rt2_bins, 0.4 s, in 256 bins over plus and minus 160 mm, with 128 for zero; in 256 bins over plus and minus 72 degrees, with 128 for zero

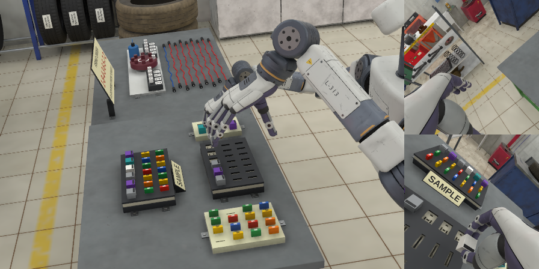R 543 -460 962, 0 0 -100, 99 11 0, 23, tips 15 28 124, 23 65 126, 6 66 125, -10 43 56, -22 42 51. L 501 303 1366, 0 0 -100, -100 0 0, 96, tips 15 12 123, 21 -106 124, 4 -106 125, -13 -107 122, -28 -104 102. Base. Camera 563 1287 1922, 2 -87 -49, -100 2 -8

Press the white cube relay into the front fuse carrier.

0 143 188 124 128 127 128 234 128 128 128 128 128 128 128 128 128 128 128 128 128 128 128 128 128 128 128 128 128 0 128 128 128 128 128 128 128 128 128 128 128 128 128 128 128 128 128 128
